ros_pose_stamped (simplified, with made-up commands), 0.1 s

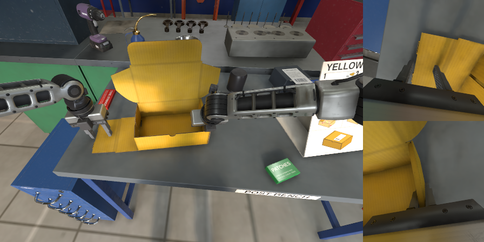R 519 -81 24, 49 5 -87, 11 -99 0, 9. L 476 295 14, 1 -6 -100, 11 -99 7, 51. Base. Head 0 49. Camera 113 1 499, 66 0 -75, 0 -100 0
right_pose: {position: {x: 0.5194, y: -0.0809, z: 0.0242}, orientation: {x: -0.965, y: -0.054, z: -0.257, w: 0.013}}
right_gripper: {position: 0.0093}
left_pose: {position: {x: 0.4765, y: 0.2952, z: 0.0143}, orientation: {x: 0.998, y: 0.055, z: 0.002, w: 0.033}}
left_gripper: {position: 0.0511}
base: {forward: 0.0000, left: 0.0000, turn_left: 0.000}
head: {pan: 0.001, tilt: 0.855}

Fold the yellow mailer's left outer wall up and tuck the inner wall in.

right_pose: {position: {x: 0.5207, y: -0.0837, z: 0.0023}, orientation: {x: -0.963, y: -0.051, z: -0.263, w: 0.011}}
right_gripper: {position: 0.0068}
left_pose: {position: {x: 0.4790, y: 0.2871, z: 0.0104}, orientation: {x: 0.998, y: 0.055, z: 0.002, w: 0.038}}
left_gripper: {position: 0.0501}
base: {forward: -0.0001, left: -0.0001, turn_left: 0.000}
